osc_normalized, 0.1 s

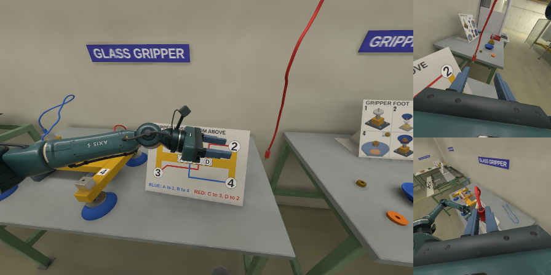R 428 -265 673, 46 81 -35, 87 -49 1, 15. L 454 -18 283, 18 -95 -25, -98 -18 -1, 56. Base. Camera 119 7 523, 85 7 -52, 8 -100 0

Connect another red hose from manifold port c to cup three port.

[0.000, 0.002, 0.054, 0.000, 0.000, 0.000, 1.00, -0.004, -0.009, 0.000, 0.000, 0.000, 0.000, -0.01, 0.000, 0.000, 0.000]
